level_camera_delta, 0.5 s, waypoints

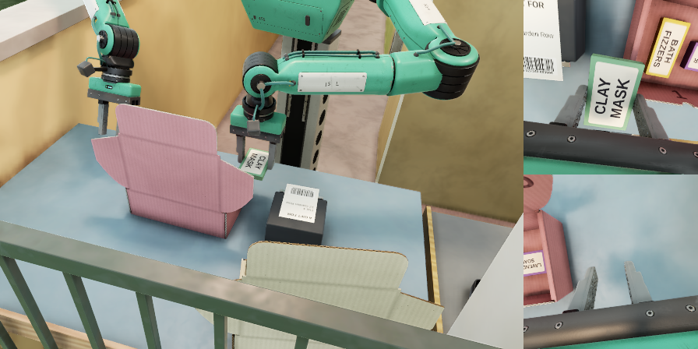R -333 547 833, -13 91 -40, -96 -1 29, 36. L 18 548 745, 0 100 1, -96 0 29, 59. Base. Camera 1461, 3 62 78, 100 -6 0

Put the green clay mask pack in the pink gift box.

R499500500 L401531478499500501498 B500500500
